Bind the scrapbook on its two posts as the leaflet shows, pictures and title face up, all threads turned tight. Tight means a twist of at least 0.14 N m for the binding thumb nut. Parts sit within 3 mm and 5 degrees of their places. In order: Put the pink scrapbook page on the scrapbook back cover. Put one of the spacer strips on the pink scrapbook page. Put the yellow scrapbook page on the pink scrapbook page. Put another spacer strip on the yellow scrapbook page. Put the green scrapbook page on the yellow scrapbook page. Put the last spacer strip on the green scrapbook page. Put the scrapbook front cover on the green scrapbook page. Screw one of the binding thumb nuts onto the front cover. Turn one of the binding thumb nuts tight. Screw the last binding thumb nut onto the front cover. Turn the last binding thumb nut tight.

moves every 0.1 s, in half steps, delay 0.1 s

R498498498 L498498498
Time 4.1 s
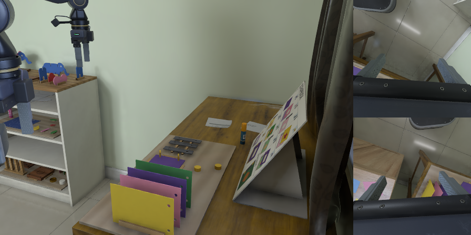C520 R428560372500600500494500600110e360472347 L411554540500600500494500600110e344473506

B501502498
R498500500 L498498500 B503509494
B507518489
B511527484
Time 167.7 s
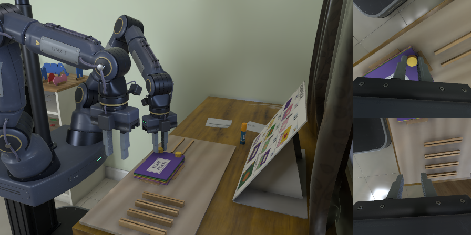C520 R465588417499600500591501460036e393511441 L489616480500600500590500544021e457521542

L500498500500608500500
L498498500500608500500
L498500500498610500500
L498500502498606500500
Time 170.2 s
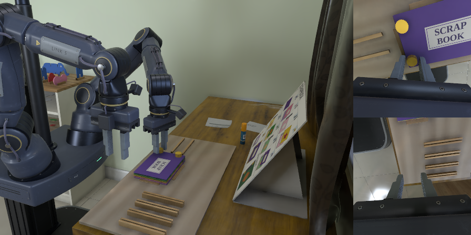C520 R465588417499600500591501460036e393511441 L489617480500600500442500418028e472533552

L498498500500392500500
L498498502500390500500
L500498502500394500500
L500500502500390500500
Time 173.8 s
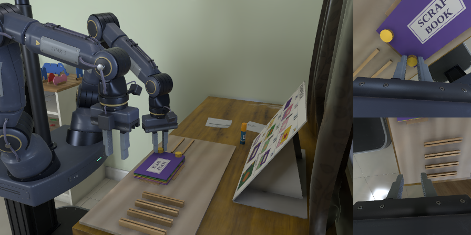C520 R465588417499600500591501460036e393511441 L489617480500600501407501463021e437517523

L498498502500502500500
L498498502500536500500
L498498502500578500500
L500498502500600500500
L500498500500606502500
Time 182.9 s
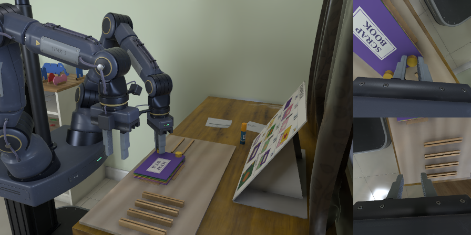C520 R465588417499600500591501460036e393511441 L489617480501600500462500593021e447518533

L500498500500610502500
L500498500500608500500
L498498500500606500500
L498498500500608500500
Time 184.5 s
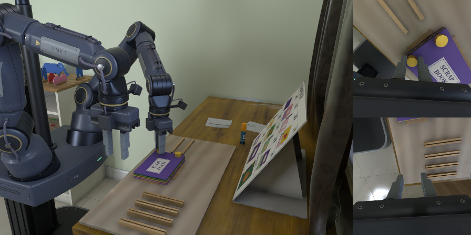C520 R465588417499600500591501460036e393511441 L489617480500600500533500406021e466527549

L498498500500610500500
L498498500500606500500
L498500500500608500500e527526516
L498500500500604500500
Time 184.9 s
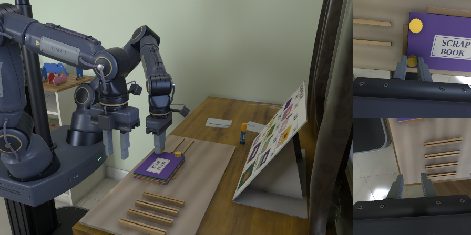C520 R465588417499600500591501460036e393511441 L489617480500600501455501411021e470531551

L500498502500572500500
L500498502500532500500
hold
L498498500
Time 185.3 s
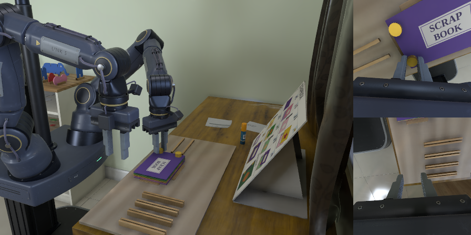C520 R465588417499600500591501460036e393511441 L489617480500600500422500437021e474535553

hold
hold
L498498500500500500510
L498498500500500500507
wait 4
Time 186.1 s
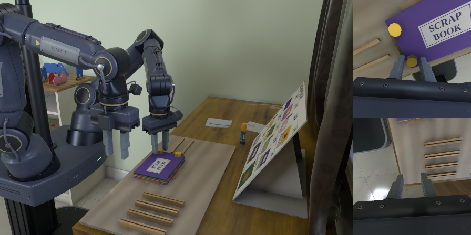C520 R465588417499600500591501460036e393511441 L489617480500600500422500437031e474535553

L498500502500484500500
L498500502500442500500
L498498502500408500500
L500498500500394500500
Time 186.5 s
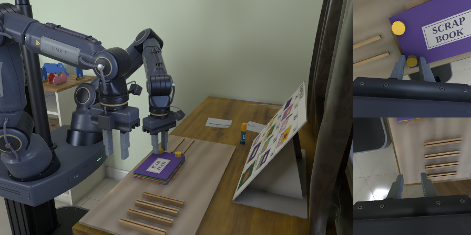C520 R465588417499600500591501460036e393511441 L489617480500600500435500424028e473534553

L500498500500394500500
L498498502500394500500
L498498502500394500500
L498498500500392500500
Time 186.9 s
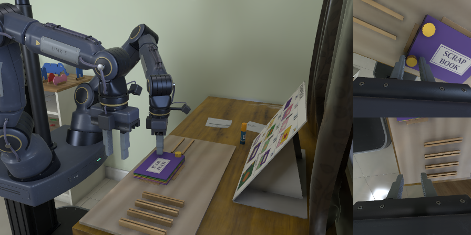C520 R465588417499600500591501460036e393511441 L489617480499600500508500400028e469529550

L498498500500392500500
L498500500500394500500
L500500502500392500500
L500498502500392500500
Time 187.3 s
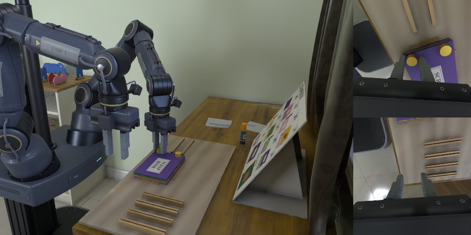C520 R465588417499600500591501460036e393511441 L489617480499600500576500435028e464526547

L498498502500392500500
L498498500500394500500
L498498500500394500500
L498498500500392500500
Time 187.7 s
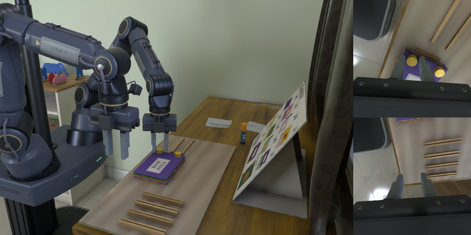C520 R465588417499600500591501460036e393511441 L489617480500600500600500509028e459523543

L498498502500394500500
L500498502500394500500
L500498502500394500500
L498500500500392500500
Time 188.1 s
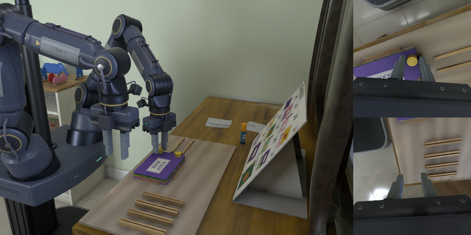C520 R465588417499600500591501460036e393511441 L489617480500600500564500577028e454520540

L498500500500392500500
L498498500500392500500
L498498502500392500500e483496483
L498498502500394500500
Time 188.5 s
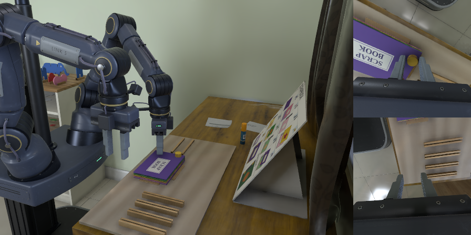C520 R465588417499600500591501460036e393511441 L489617480500600500489500599028e449518535

L500500502500394500500
L500498500500394500500
L498500500500392500500
L498500502500392500500
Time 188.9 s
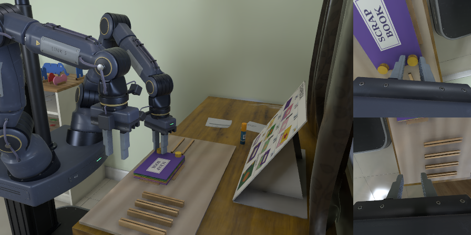C520 R465588417499600500591501460036e393511441 L489617480500600500422500563028e445518531

L498498502500410500500
L498498502500452498500
L500498502500484498500
hold
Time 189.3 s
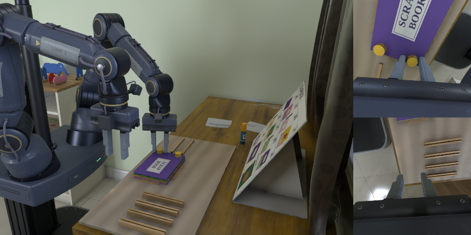C520 R465588417499600500591501460036e393511441 L489617480500600500400500507028e441517527

hold
L498500500500502500479
hold
hold
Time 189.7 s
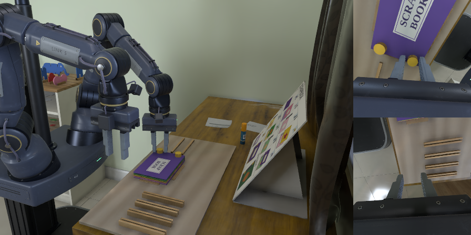C520 R465588417499600500591501460036e393511441 L489617480500600500400500506028e440517526

hold
hold
hold
L498498502500516500500
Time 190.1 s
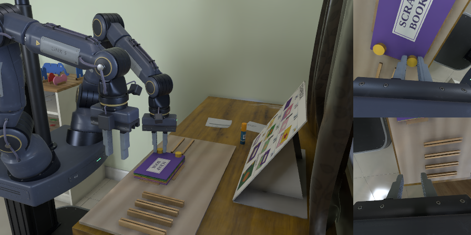C520 R465588417499600500591501460036e393511441 L489617480500600500400500506021e441517526

L498498502500554500500
L498498502500588500500
L500498502500602500500
L500498502500602500500
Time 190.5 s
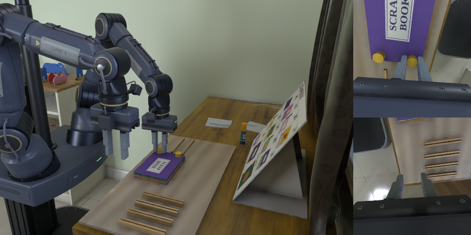C520 R465588417499600500591501460036e393511441 L489617480500600500409500541021e443517529

L500498502500602500500
L498498500500602500500
L498498500500602500500
L498498500500602500500
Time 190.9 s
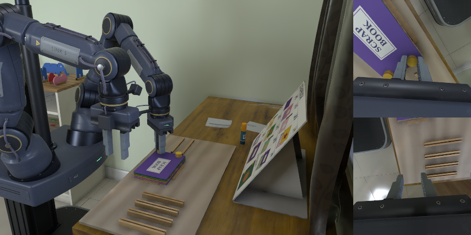C520 R465588417499600500591501460036e393511441 L489617480501600500462500592021e448518534

L498498500500604500500
L498498500500604500500
L498498500500604500500
L498500500500604500500
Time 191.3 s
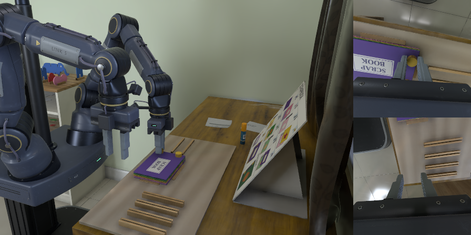C520 R465588417499600500591501460036e393511441 L489617480500600500535500594021e453519538

L498500500500604500500
L498498498500596500500
L498498498500576500500
L498498498500556500500
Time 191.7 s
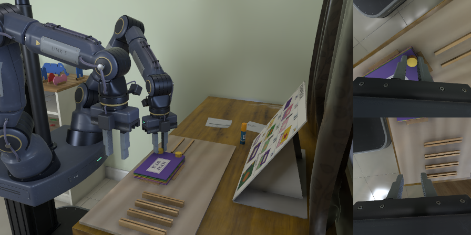C520 R465588417499600500591501460036e393511441 L489617480500600500589500545021e457521542

L500500498500550500500
L500500498500550500500
L498498498500548500500
L498498498498550500500
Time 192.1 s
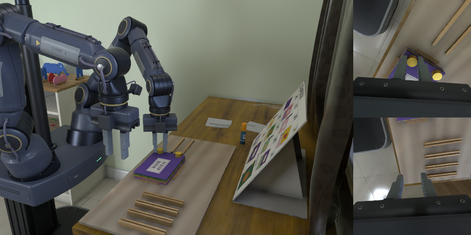C520 R465588417499600500591501460036e393511441 L489617480500600500600500507021e459523544

L498500498498550500500
L498500498498550500500
L498498498500548500500
L498498498500548500500
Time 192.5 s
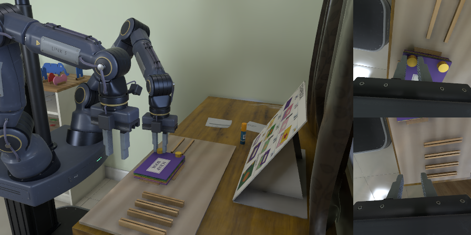C520 R465588417499600500591501460036e393511441 L489617480500600500596500471021e462524545

L498500498500550500500
L498500498498550500500
L496498498498548500500
L496498500500544500500
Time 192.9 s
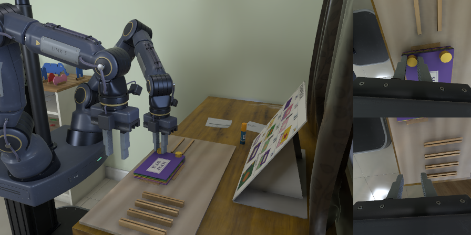C520 R465588417499600500591501460036e393511441 L489617480500600500579500439021e464526547

L496500500500534500500
L498500500500522500500
L498498500500496500500
hold
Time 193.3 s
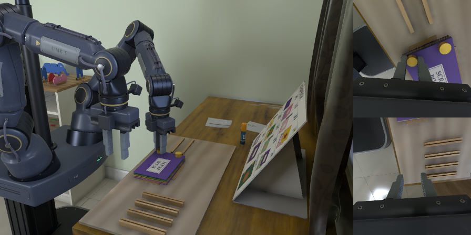C520 R465588417499600500591501460036e393511441 L489617480500600500562500421021e465526548

hold
L500498502
hold
L500498502500500500515
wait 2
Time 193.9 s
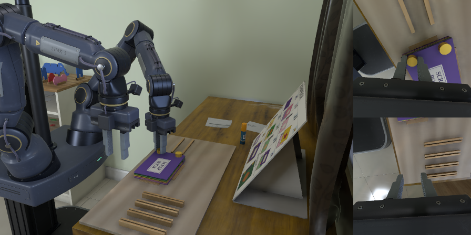C520 R465588417499600500591501460036e393511441 L489617480500600500565500424021e465526547

hold
hold
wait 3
L498494500
L498488502
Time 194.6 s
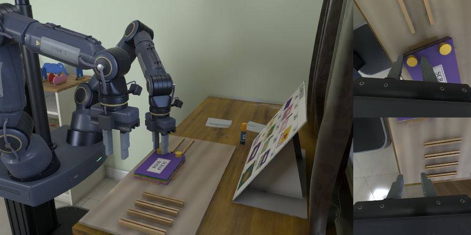C520 R465588417499600500591501460036e393511441 L489617480500600500565500424036e465526547

L498476504
L497466508
L491456519
L486450533
